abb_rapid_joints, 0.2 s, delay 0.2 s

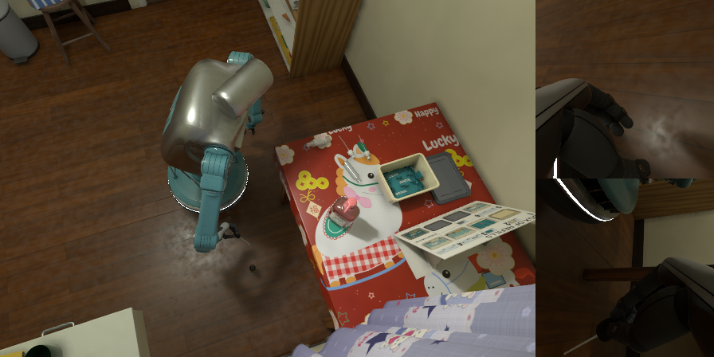R joints 24 54 -102 65 63 61 -68, 230 -345 290, 63 -2 -78, 17 98 11, 4, tips 15 36 124, 21 55 126, 3 55 125. L joints 30 42 -85 76 38 -47 -135, 187 315 207, 27 -6 -96, 94 -19 27, 42, tips 15 -18 124, 21 -75 125, 4 -75 125. Torso joints 19. Base. Camera 419 -721 2061, -3 38 -93, 99 16 3
T_ROB_R: MoveAbsJ [24.1,53.8,-102.1,64.8,63.0,60.7,-68.1], vmax, fine, tool0;
T_ROB_R: g_MoveTo 3.7;
T_ROB_R: Set_thumb [15.2,36.2,123.9];
T_ROB_R: Set_index [20.5,54.9,126.1];
T_ROB_R: Set_middle [3.2,55.1,125.1];
T_ROB_L: MoveAbsJ [29.9,42.0,-85.1,75.7,37.9,-46.9,-135.0], vmax, fine, tool0;
T_ROB_L: g_MoveTo 42.2;
T_ROB_L: Set_thumb [15.0,-18.1,124.0];
T_ROB_L: Set_index [21.2,-75.2,125.5];
T_ROB_L: Set_middle [4.5,-75.5,124.9];
Set_torso [19.5];
Set_base [0.0,0.0,0.0];

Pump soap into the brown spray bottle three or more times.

T_ROB_R: MoveAbsJ [15.4,36.7,-99.3,39.4,61.8,78.5,-65.9], vmax, fine, tool0;
T_ROB_R: g_MoveTo 0.0;
T_ROB_R: Set_thumb [16.2,53.2,117.7];
T_ROB_R: Set_index [19.8,42.4,121.2];
T_ROB_R: Set_middle [4.2,48.0,121.7];
T_ROB_L: MoveAbsJ [30.0,41.4,-86.1,74.8,36.2,-46.7,-136.5], vmax, fine, tool0;
T_ROB_L: g_MoveTo 42.8;
T_ROB_L: Set_thumb [14.9,-18.0,124.0];
T_ROB_L: Set_index [21.2,-75.3,125.5];
T_ROB_L: Set_middle [4.5,-75.3,124.8];
Set_base [0.1,0.2,0.0];
